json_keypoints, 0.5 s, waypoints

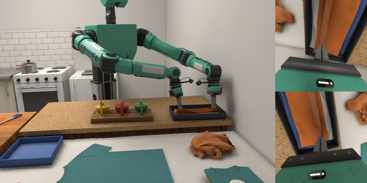R 668 85 56, 25 5 -97, 79 -59 17, 2. L 780 243 57, 14 -10 -99, -79 59 -17, 2. Base. Camera 1610 -885 503, -79 56 -25, 58 81 -3
{"right": {"points": [638.2, 79.1, 172.2, 659.5, 91.6, 54.2, 676.7, 78.8, 58.0]}, "left": {"points": [763.6, 255.5, 175.2, 771.2, 249.8, 55.1, 788.4, 237.0, 58.8]}, "base": [0.0, 0.0, 0.000]}

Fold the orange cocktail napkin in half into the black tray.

{"right": {"points": [637.3, 80.2, 172.8, 642.8, 104.4, 51.4, 691.7, 68.1, 62.2]}, "left": {"points": [763.4, 256.3, 175.4, 755.0, 262.6, 52.0, 803.8, 226.1, 62.2]}}
